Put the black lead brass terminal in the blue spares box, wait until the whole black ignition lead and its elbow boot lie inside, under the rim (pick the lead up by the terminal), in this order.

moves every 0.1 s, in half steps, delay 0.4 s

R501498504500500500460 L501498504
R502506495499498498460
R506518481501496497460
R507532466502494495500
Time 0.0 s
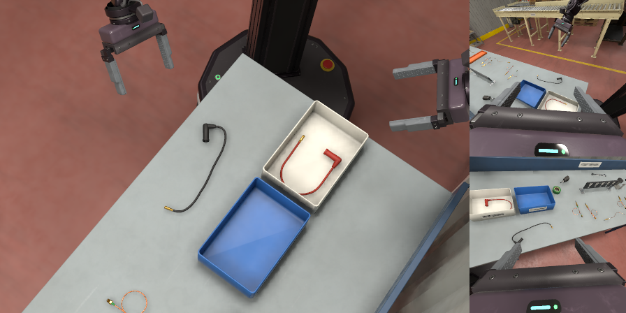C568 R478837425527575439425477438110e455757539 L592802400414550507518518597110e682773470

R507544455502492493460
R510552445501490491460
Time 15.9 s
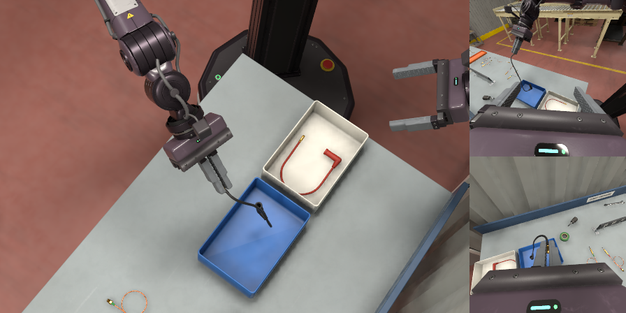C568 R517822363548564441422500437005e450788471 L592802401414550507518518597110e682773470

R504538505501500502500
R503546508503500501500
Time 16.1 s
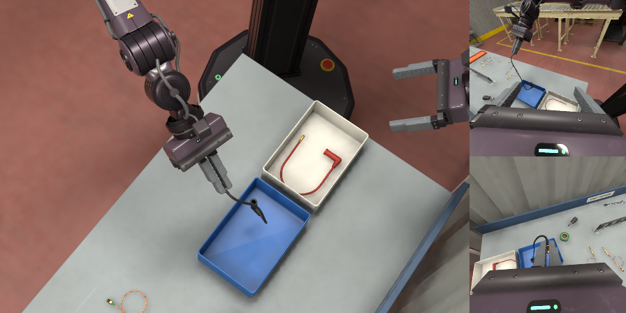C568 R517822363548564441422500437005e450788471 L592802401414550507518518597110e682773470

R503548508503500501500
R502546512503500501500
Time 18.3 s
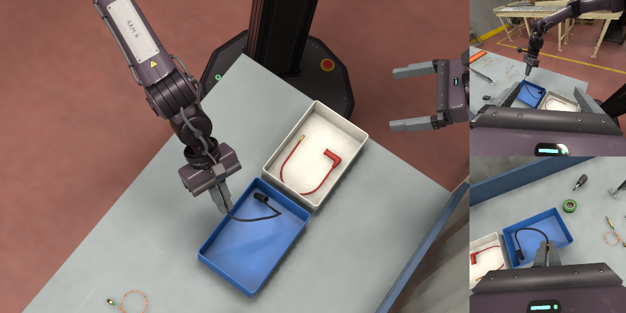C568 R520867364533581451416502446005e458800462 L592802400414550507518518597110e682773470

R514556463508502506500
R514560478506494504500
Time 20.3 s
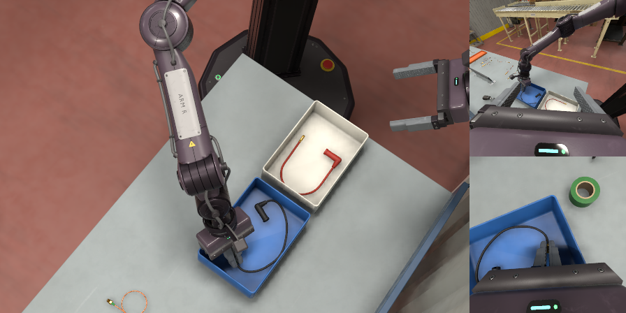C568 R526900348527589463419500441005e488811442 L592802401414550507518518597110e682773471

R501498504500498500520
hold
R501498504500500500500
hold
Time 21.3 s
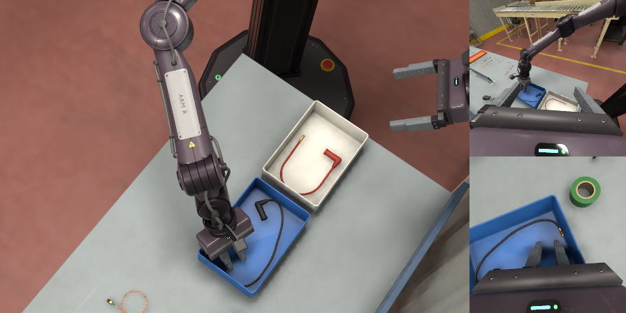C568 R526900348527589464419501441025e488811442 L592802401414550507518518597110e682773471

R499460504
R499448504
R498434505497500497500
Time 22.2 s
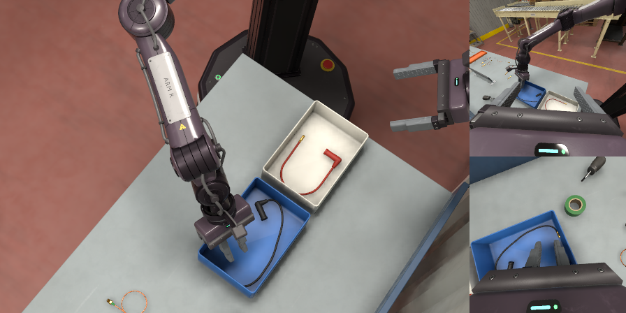C568 R525880350531585458419500441025e474805447 L592802400414550507518518597110e682773471

R494456513488498489500
R496470508492498494500
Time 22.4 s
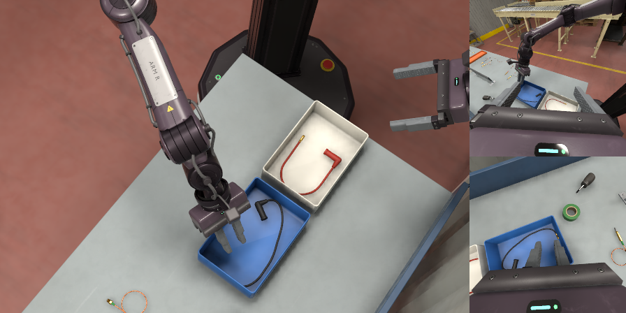C568 R523871352536579451420500441025e466803454 L592802401414550507518518597110e682773471

R499488504
R501496504499500498500
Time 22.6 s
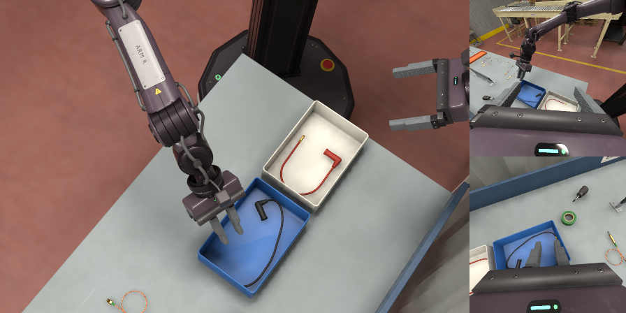C568 R522865354540574446419500441025e461802459 L591802401414550507518518597110e682773471

hold
hold
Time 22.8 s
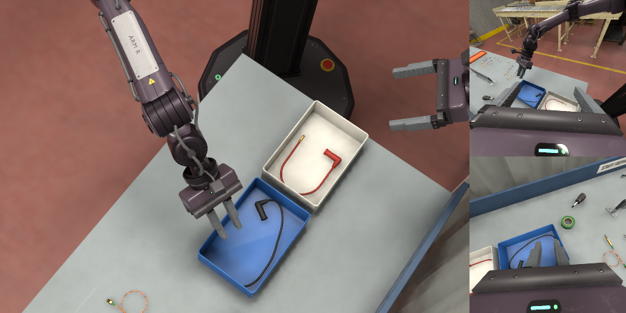C568 R521861355542571444420500440025e459801461 L592802401414550507518518597110e682773470

hold
hold
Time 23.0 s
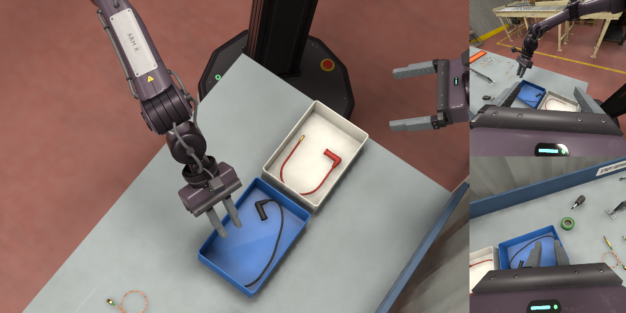C568 R522861355542571444420500440025e459801462 L592802400414550507518518597110e682773470

hold
hold
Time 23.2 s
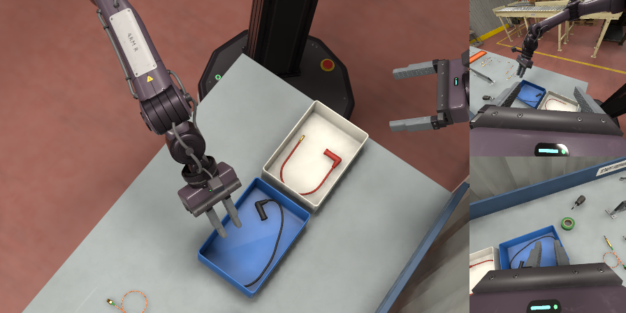C568 R521861355543571444420501440025e458801462 L592802400414550507518518597110e682773470

hold
hold
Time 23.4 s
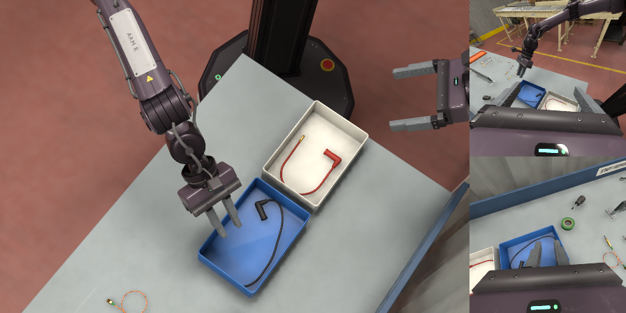C568 R521861355543571444420501440025e458801462 L592802401414550507518518597110e682773471

hold
hold
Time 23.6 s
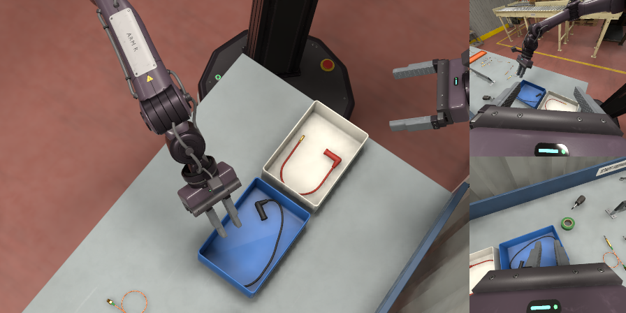C568 R521861355543571444420501440025e459801462 L592802401414550507518518597110e682773471

hold
hold
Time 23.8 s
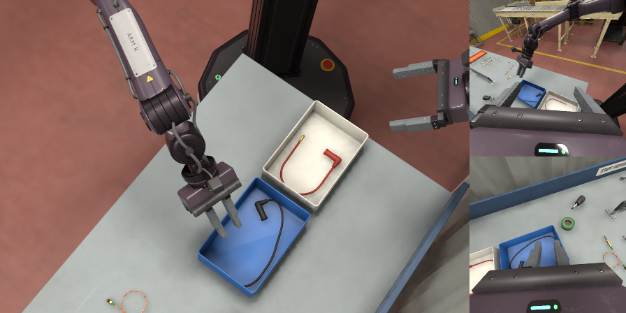C568 R521861355543571444420501440025e458801462 L592802400414550507518518597110e682773471

done
